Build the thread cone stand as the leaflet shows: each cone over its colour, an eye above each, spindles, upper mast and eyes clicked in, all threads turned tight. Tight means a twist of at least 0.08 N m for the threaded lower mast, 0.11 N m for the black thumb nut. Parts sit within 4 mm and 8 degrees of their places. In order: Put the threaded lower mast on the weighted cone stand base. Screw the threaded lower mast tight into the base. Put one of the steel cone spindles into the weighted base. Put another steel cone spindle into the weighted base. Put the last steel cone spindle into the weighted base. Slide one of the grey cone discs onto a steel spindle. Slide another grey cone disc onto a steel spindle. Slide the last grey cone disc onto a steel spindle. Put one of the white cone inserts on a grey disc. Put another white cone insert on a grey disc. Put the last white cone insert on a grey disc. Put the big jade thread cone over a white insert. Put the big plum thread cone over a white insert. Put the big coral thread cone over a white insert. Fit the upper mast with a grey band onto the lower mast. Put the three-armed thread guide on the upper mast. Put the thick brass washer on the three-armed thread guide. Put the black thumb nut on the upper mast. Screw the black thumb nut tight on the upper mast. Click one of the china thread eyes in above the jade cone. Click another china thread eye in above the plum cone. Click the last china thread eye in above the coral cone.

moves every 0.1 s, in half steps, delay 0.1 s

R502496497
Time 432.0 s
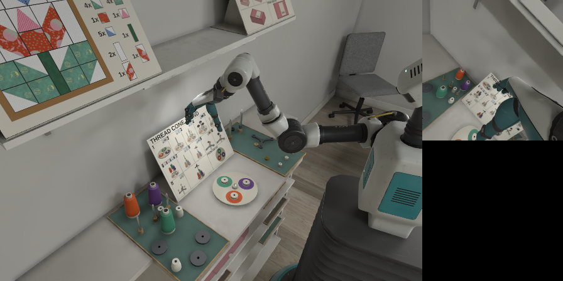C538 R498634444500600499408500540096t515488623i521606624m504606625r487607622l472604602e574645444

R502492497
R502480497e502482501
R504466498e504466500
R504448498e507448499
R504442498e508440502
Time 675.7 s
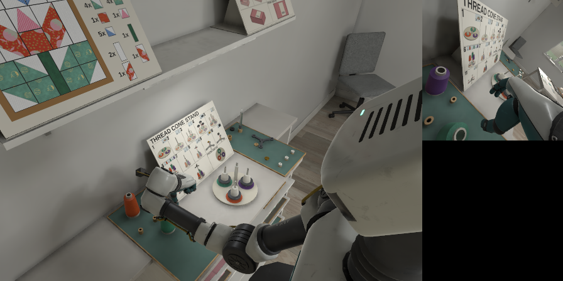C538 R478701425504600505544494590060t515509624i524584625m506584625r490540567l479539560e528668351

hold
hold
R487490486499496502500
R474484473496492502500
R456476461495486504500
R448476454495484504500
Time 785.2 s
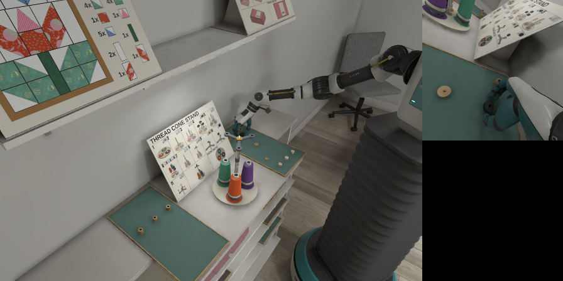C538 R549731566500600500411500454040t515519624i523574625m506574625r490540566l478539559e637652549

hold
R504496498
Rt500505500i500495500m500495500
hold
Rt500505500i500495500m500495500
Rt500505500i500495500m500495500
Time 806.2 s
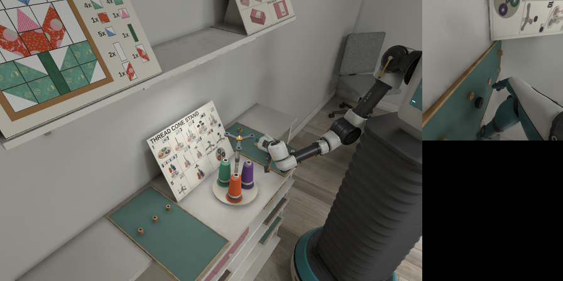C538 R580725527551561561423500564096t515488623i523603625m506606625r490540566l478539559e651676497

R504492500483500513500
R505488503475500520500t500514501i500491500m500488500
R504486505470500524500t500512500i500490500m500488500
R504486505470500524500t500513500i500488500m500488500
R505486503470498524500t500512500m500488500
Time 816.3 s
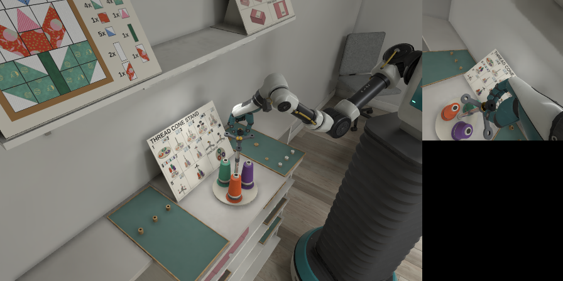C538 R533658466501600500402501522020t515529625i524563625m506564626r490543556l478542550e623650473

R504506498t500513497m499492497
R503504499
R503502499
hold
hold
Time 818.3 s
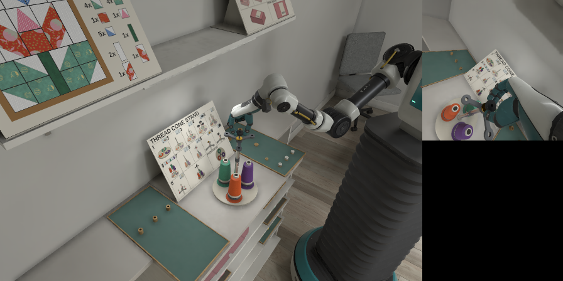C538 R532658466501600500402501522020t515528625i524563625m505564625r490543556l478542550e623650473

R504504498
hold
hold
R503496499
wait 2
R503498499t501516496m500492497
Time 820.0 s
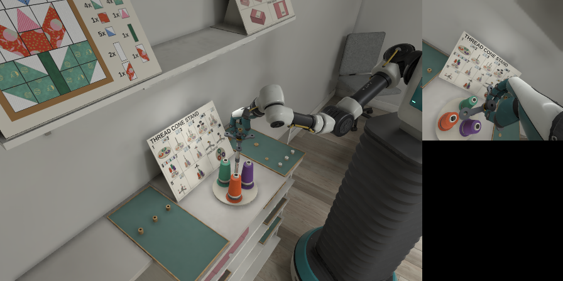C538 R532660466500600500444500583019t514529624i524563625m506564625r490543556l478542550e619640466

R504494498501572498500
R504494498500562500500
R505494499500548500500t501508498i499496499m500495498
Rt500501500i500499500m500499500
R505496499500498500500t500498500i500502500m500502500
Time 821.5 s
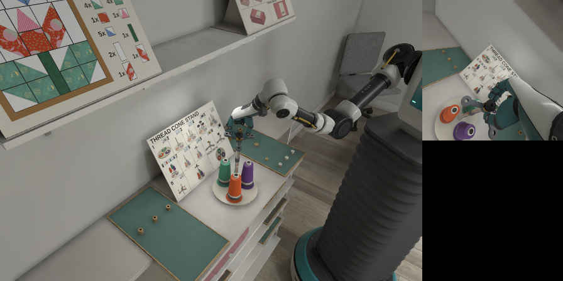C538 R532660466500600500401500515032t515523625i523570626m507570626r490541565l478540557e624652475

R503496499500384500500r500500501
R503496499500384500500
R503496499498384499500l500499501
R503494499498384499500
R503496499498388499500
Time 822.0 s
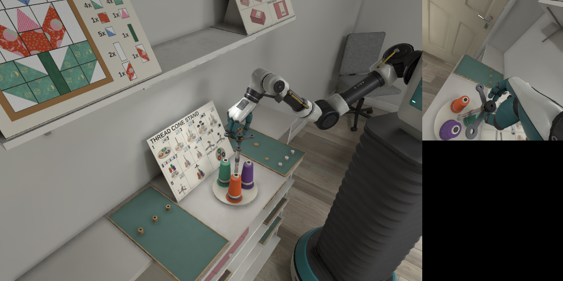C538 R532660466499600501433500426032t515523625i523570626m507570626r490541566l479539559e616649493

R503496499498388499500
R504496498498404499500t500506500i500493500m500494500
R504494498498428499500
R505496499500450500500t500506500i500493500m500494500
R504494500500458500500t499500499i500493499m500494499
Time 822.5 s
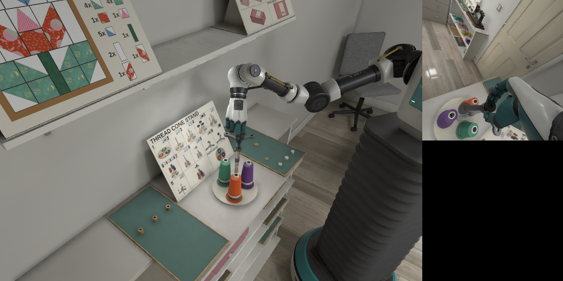C538 R532660466500600500499500400023t516526625i523564626m507565626r490541566l478539560e606631494

R503496499500458500500t499503499i500497499m500499499
R503496499500464500500t500509498i500496499m500497499
R503496499500488500500t501516496i499495498m499496498r500500497l501500498
R503496499500518500500t501518495i499492497m499494497
R505496499500544500500r500500497l501501497
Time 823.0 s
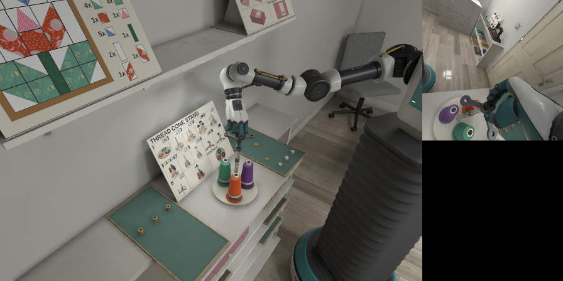C538 R532660466500600499516499401020t516528624i524563626m506563625r490540564l479539558e603623492

R505494499500558500500t500516496m500494498r500500497
R505494499500566500500l501500497
R504494498500580500500t501515496r500500497l500500498
R504496498500594500500
R505496496500606500500t503515496m500493497r500501497l500500498
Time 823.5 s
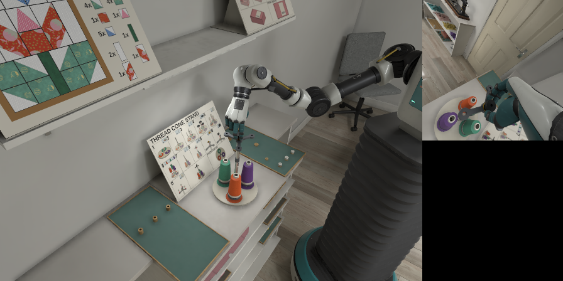C538 R532660466500600500456500410020t515528624i524563625m506564625r490540560l479540554e612644496

R504494498500610500500
R504494498500612500500r500501498l500501498
R504496498502612501500
R504494498502610501500i498491498r499501498l500501499
R504494498503610499500
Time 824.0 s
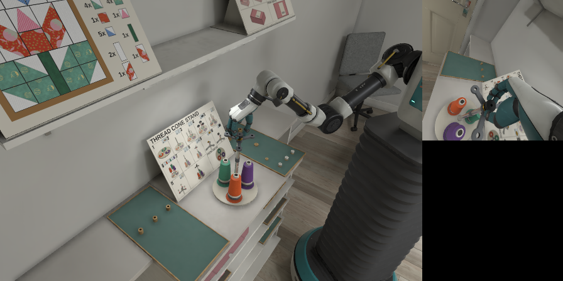C538 R532660466500600499402499482020t515528624i524563626m506563625r490542557l479541552e623654481

R504494498503610499500
R505494496503612499500i498491497r500501499l500501499
R503496495503612499500
R503494495501610498500
R504494498501602498500
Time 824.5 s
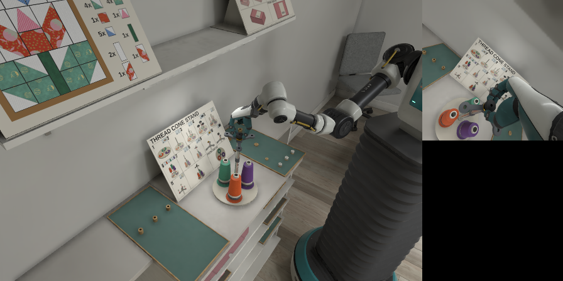C538 R532660466500600499427500569020t515528624i524563626m506564625r490543556l478542551e622644468

R504494498503592499500
R505494496503580499500
R505494496500552500500
R505494499500522500500
hold
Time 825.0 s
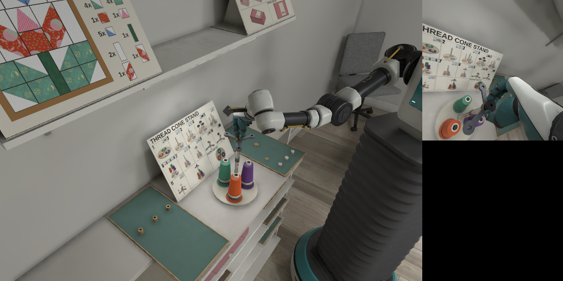C538 R532660466499600500474499597020t515528624i524563626m506564625r490543556l478542551e615630464

hold
hold
R504494498498496499500t501507499i499495499m500496499
R504494498500492500500t499500500i500499500m500499500
R504496498500482500500t500498500i500502500m500502500
R505496496500468500500t500496500i500504500m500504500
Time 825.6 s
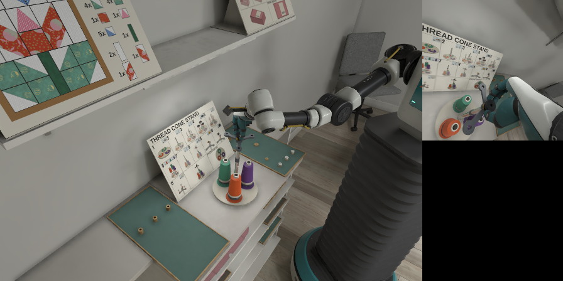C538 R532660466500600501471499596022t516527625i524564626m506564626r490543556l478542551e615631464

R504496498500442500500t500495499i500507499m500506499r500499502l500499501
R503498499501418498500t500497500i499506499r500498506l501497503
R504498500501400498500t500499500i500503500m500503500r500499504l501498505
R503498502500394500500t500501500i500499500m500501500r500499503
R503496502501392503500m500499500r500499505l500500502
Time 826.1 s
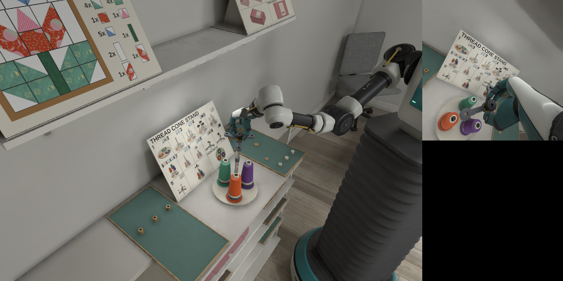C538 R532660465501600500421500561033t515523624i524572626m506571625r490541560l479539555e623647469

R502496501501392503500l500500502
R503496499500390500500r500500504
R503496499500390500500l501500502
R503498499500390500500
R503496499500392500500l500500502
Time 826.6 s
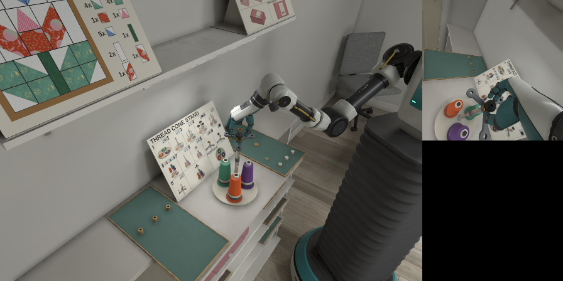C538 R532660466499600500404500473031t516524624i524570625m506570625r490540565l479539558e621653485

R503496499500390500500
R503496499498390499500l500500501
R503496499499392497500
R503496499499394497500t499502500i500497500m500498500
R504494498498410499500t499504500i500495500m500496500
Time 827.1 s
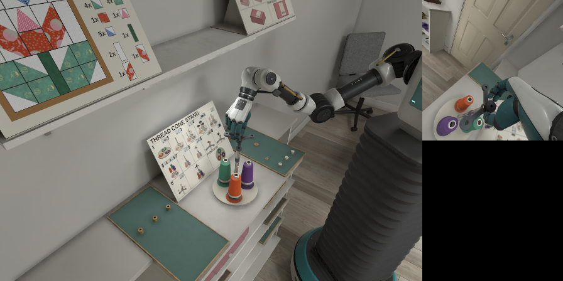C538 R532660466499600501463500407031t515524624i524570625m506570625r490540566l479539559e610640495

R505496499498436499500t500504500i500495500m500496500
R504496500500454500500t500499500i500494500m500496500
R504496500500458500500t500499500i500494500m500496500
R503494499500460500500i500494500m500496500
R503496499500472500500i500500499m500495500
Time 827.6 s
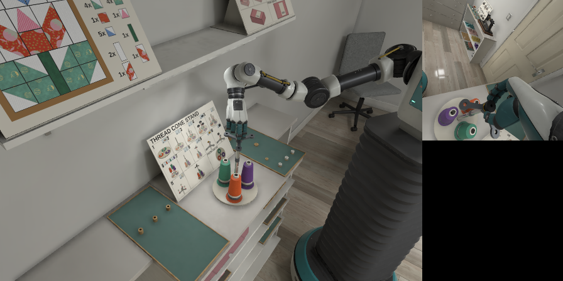C538 R532660466500600499513499401024t515524625i524562626m506564625r490540566l479539559e603623492

R503496499502500501500m500495500
R504496500502530501500t500507499i499495499m500499500
R506496501500552500500t500512498i499491499m500498499r500500498l500500498
R506496501500562500500t501514496i499491498m499496497r500500497l501500497
R505496499500570500500t502514496i498491497m499494496
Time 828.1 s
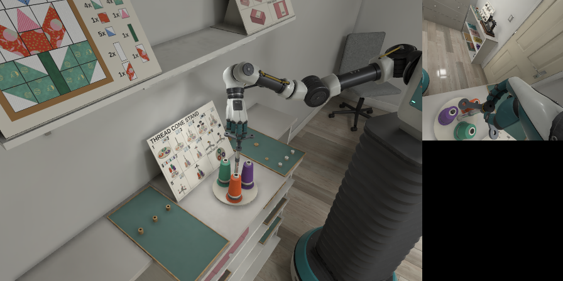C538 R532660466500600500498500400021t514526625i525561626m507562626r490540565l478539558e607634495

R504498498500584500500t504514497i498491497m499493497r500500497l501501497
R504496498500600500500t504514497r500500497
R505496499500608500500m500494498l500500498
R505496499500610500500i498490497r500500497l500500498
R504496498500610500500
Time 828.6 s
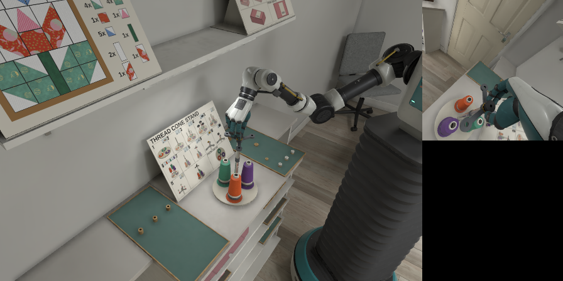C538 R532660466500600500428500431020t513527624i525561626m506562625r490540560l479540554e618651491

R505496496502610501500t505514497r500501497l500501498
R506496497502610501500
R506496497503610499500
R505496496501612498500i497489496r499501499l500501499
R505496496501612498500
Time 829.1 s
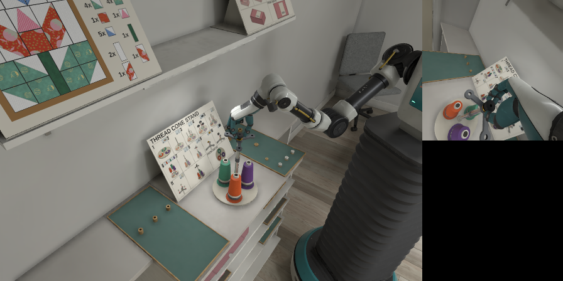C538 R532660466499600499402500517020t515527624i525562626m506562625r490541557l478541552e624651473

R503496495503610499500
R506496494503608499500r500501499
R504496493503598499500
R503496495501586498500
R503496495499568497500t502508498i499493498m500496498
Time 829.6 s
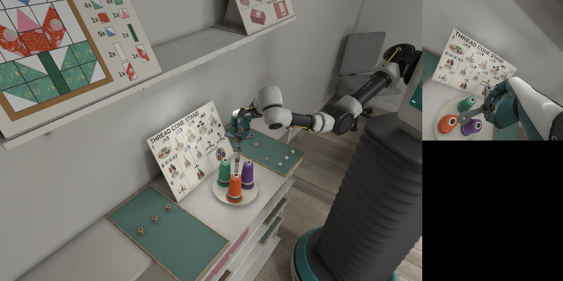C538 R532660466499600500451499587020t515527624i524562626m506562625r490542556l478542551e617636465

R505496496t501501500i500499500m500499500
R505496496501504498500t500498500i500502500m500502500
R505496496501480498500t501496500i500504500m500503500
R505498496501460498500t501494499i500509499m500507499r500499502l500499501
R505498496499434497500t500497500i499508499m500507500
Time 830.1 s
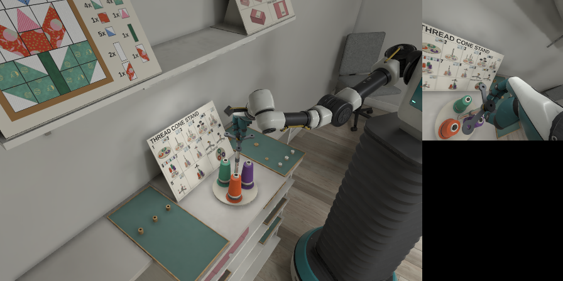C538 R532660466500600501465499593027t515524624i525566626m506566626r490542556l478542551e617634465

R504498498500412500500t500501500i499504499r500498506l501498505
R504496500500398500500i499500500m500501500r500499504l501499504
R503496502502392501500
R503496502500390500500i500499500r500500502l500500502
R503496499500390500500r500500502
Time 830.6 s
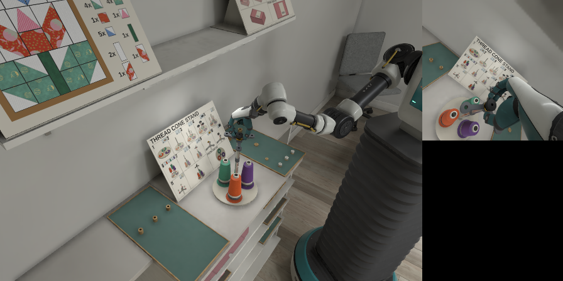C538 R532660466500600500409500541032t515524624i523571625m506571625r490540562l479540556e624651472

R503496499500392500500r500500502l500500502
R501496498499392502500r500500502l500500502
R503496499500390500500r500500502
R503496499500390500500r500500502
R503494499498390499500l501500501
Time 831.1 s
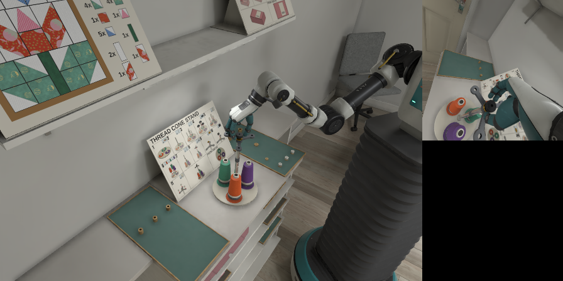C538 R532660466499600501413500452032t515524624i524570625m506571625r490540565l478539559e619652489

R503496499498390499500
R503494499498392499500
R503496499498398499500t500505500i500496500m500495500
R504494500499418497500
R505494499498442499500i500496500m500495500
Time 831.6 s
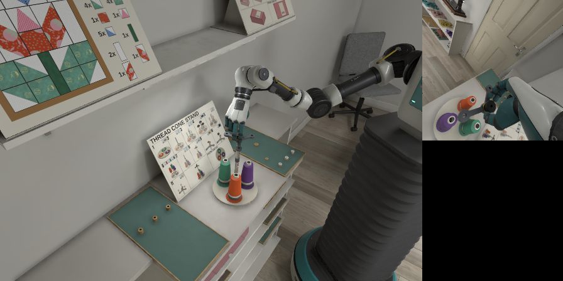C538 R532660466499600500483500401027t515526624i524568625m506568625r490540566l479539559e607635495

R504496498500456500500t499499500i500495500m500495500
R504496498500460500500t499499500m500495500
R504496498500460500500i500495500m501500500
R503496499500480500500t500504499i500499500m501500500
R503496499502508501500t500511498i500498499m500498499r500500499l500500499
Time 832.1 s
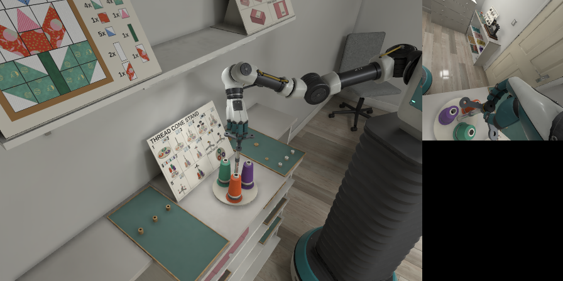C538 R532660466500600499521499402023t515524625i524563626m506563625r490540566l479539559e602619492

R504496500502538501500t501515496i499496498m499494497r500500497l500500497
R507496499500556500500i499494498
R505496499500564500500r500500497l501500497
R504494498500574500500t501509498i499495499m500496499r500500497l501501498
R504494498500590500500l501501498
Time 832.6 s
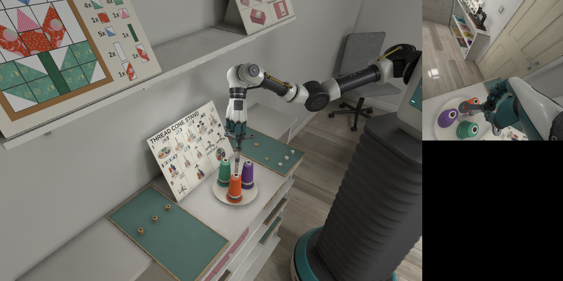C538 R532660466500600500483500401020t515528624i524563625m506563625r490540562l479540556e609639495

R505496496499604502500t501510497i499494498m500495498r500500497l500500498
R505496496499608502500t501512497m500494498l500500498
R504496498500610500500t502514497i499493498r500501497l500500498
R504494498500610500500l500501498
R504494498500612500500m500493497r500501498
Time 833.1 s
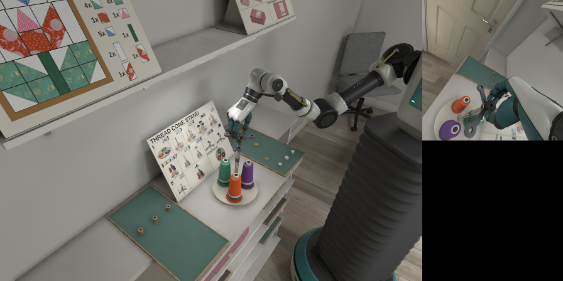C538 R532660466500600499413499450020t514528624i524563625m506563625r490541558l479540553e621653486

R504496498503610499500l500501499
R504496498503610499500r499501499l500501499
R505494496503610499500
R503494495503612499500
R503494495503612499500r500501499
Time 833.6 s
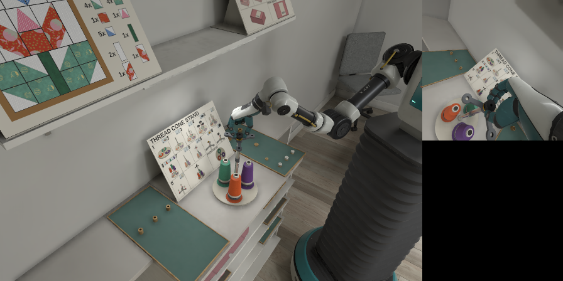C538 R532660466500600499409500540020t515528624i524564625m506563625r490542557l478542551e623649470

R502494497503606499500
R504494498501594498500
R504494498501584498500
R504494498500562500500
R504494498500532500500
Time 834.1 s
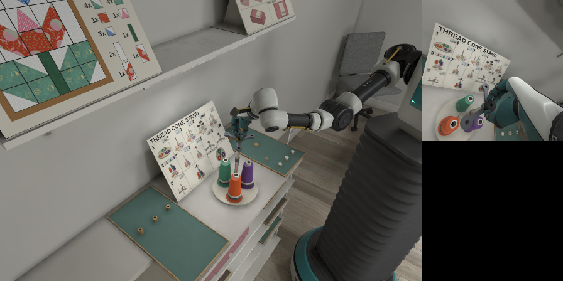C538 R532660466500600500467500594020t515528624i524564625m506563625r490543556l478542551e615631465

hold
R504494498501500498500
hold
hold
R504494498500496500500t502507498i499495498m500496498
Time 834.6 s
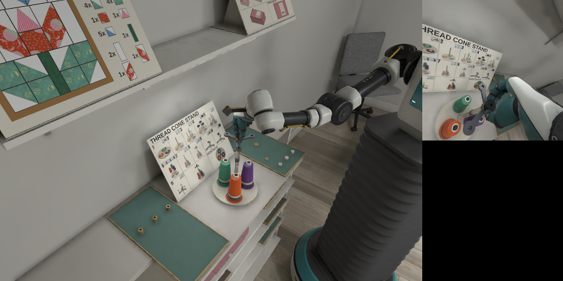C538 R532660466500600501474499597020t515528624i524564625m506563625r490543556l478542551e614629464

R504496498500492500500t501502500i500499500m500499500
R504496498500482500500t500499500i500501500m500501500
R504496498500468500500t500497500i500503500m500503500
R504496498500442500500t500495500i500505500m500505500
R504498498501418498500i500504500
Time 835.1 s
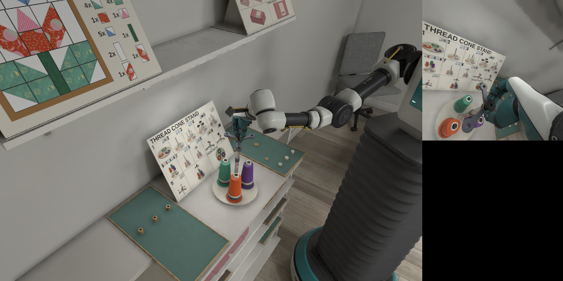C538 R532660466500600500459500591025t515526625i524566626m506566625r490543556l478542551e618637465

R504498500500400500500t500498500
R504498500500394500500r500500501l500500501
R503496502502390501500r500500503l501498503
R502496501502390501500r500499503l500499503
R503496499500390500500t500501500r500498507l500498505
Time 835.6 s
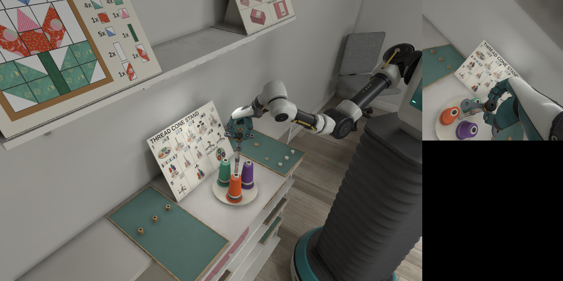C538 R532660466500600500404500529031t515523625i524570626m506569626r490542558l478541553e624652474

R503496499500390500500l500499503
R503496499500390500500r500500504
R503496499500392500500r500500502l501500502
R504496498498392499500r500500502
R504496500498390499500
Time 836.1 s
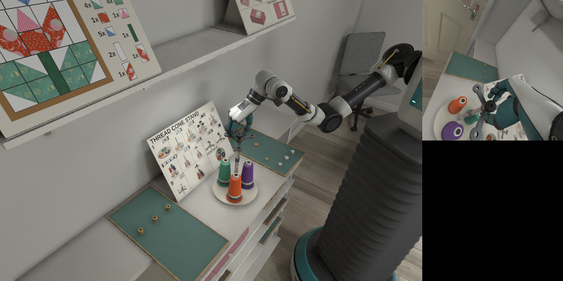C538 R532660466499600501420500440031t515524625i524570626m506569626r490541565l479539557e617651491

R503496499498392499500l500500502
R503496499499394497500t500503500i500497500m500497500
R503496499499412497500t500506500i500494500m500495500
R504494500498436499500i500494500m500494500
R504494500500454500500t499500500i499494500m500494500
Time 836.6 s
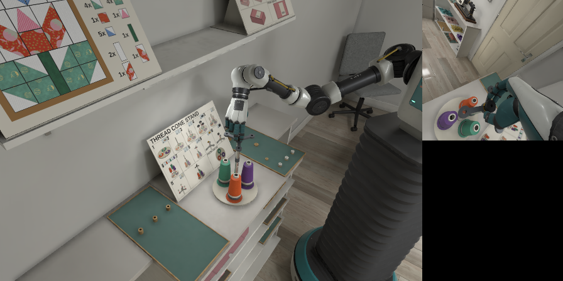C538 R532660466500600500491500400024t516526625i524566626m506566626r490540566l478539560e606633495

R504496498500460500500i499494500m500497500
R504496498500460500500t499504499i500498499m500498499
R503496499500472500500t500512497i500497498m500498498r500500499l501500499
R503496499500500500500t501515496i499497498m500496498r500500497l501500497
R503496499500528500500t500513497i499495499
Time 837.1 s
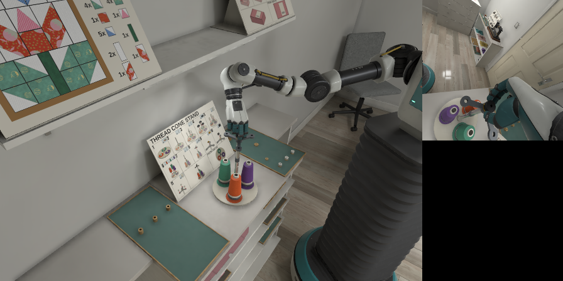C538 R532660466500600500521499402021t516527625i524563625m506563625r490540565l479539559e602620492

R505496499499552502500m500495498r500500497l501500497
R505494499499564502500t500513497i499493498m500494498r500500497l500500498
R506494497500570500500t501512497i499494498m500495498l500500498
R504496498500584500500t502513497i499494498m500494498r500500497l500500498
R504496498500600500500t503515496i498493498m500493497l500501498
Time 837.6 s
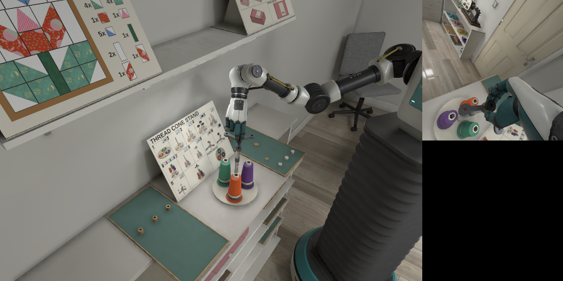C538 R532660466500600500474500404020t515528624i524563625m506563625r490540561l479540555e611642496

R504496498500608500500t503516496r500501497l500501498
R504494498500610500500l500501498
R504494498500610500500r500501498l500501498
R504494498502612501500
R504496498503610499500
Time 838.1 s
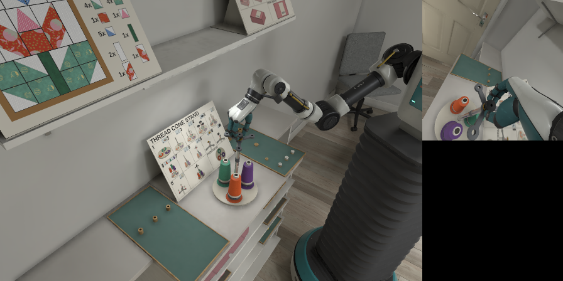C538 R532660466500600499407499462020t515528624i524563626m506563625r490541557l478541552e622654484

R504496498503610499500t502515496r499501499
R504494498503610499500
R504494498503610499500
R502494497503610499500
R502494497503608499500
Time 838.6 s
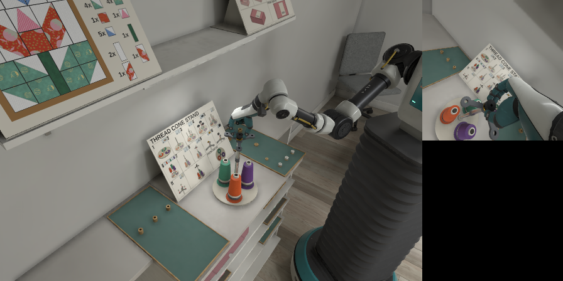C538 R532660466500600499415500552020t515528624i524563626m506564625r490542556l478541551e623647469

R504494498503598499500
R504494498501586498500
R504494498500568500500t502509498i499495499m500495499
R505494499500538500500t500501500i500499500m500499500
R505496499501504498500t500498500i500502500m500502500
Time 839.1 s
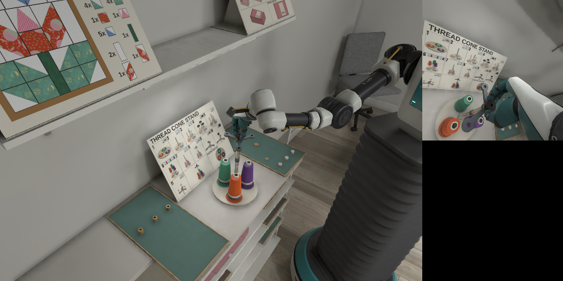C538 R532660466499600500471499596021t515528624i524564626m506564626r490542556l478541551e615630464

R505496499501480498500t500496500i500504500m500503500
R504496498500460500500t500495499i500506499m500505499r500499501l500499501
R504496498500434500500t500497500i500505499m500505499r500498503l500499504
R503498499500412500500i500503500m500503500r500499506l500499503
R504498500500398500500m500501500l501499506
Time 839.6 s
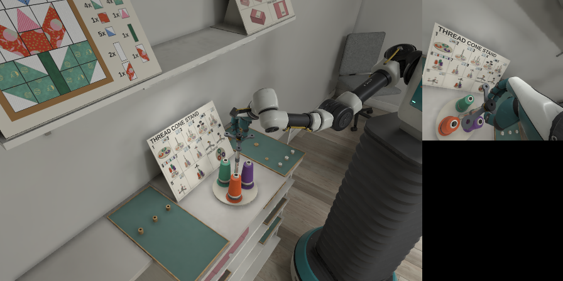C538 R532660465500600500442500582032t515523624i524570625m506570625r490540559l478540554e620642466

R503496502500394500500i500499500m500499500r500500503l501499504
R504496500502390501500r500500502l501499504
R503496499502392501500t500501500r500500502
R503498499500392500500r500500502
R503496499500390500500r500500502
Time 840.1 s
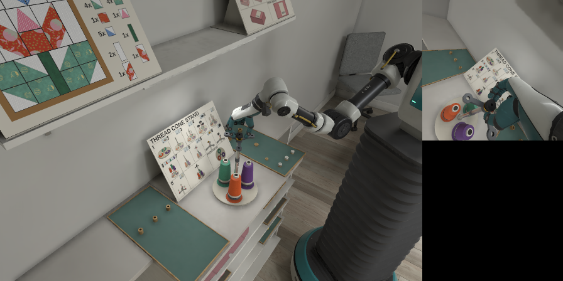C538 R532660466500600500400500505031t515524625i524570625m506570625r490540564l479539559e623653478

R503496499500392500500
R503496499500390500500
R503496499498390499500
R503496499498390499500
R503496499498392499500
